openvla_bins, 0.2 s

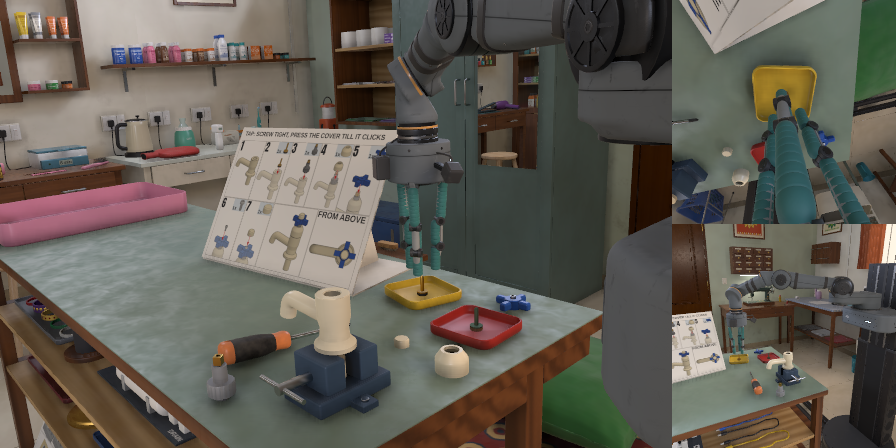R 139 63 990, 6 97 23, 36 -24 90, 32. Base. Camera 365, -6 -97 -24

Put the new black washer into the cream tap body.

130 139 133 128 128 128 32 128 128 128
